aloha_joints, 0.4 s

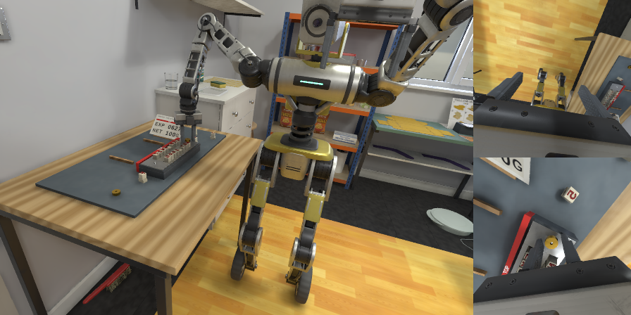R joints 40 133 -100 133 -97 33 140, 80 -472 68, 0 0 -100, -66 75 0, 35. L joints 141 11 -121 63 141 -100 42, 458 83 464, 0 0 -100, 0 -100 0, 110. Torso joints 407. Base. Camera 1000 20 491, -87 -24 -43, -31 95 9
[2.468, 0.195, -2.107, 1.097, 2.469, -1.754, 0.739, 1.00, 0.703, 2.313, -1.748, 2.313, -1.698, 0.576, 2.435, 0.32, 0.407, 0.000, 0.000, 0.000]

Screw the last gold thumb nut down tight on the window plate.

[2.469, 0.196, -2.107, 1.099, 2.469, -1.753, 0.739, 1.00, 0.706, 2.342, -1.725, 2.325, -1.658, 0.597, 2.402, 0.32, 0.407, 0.000, 0.000, 0.000]
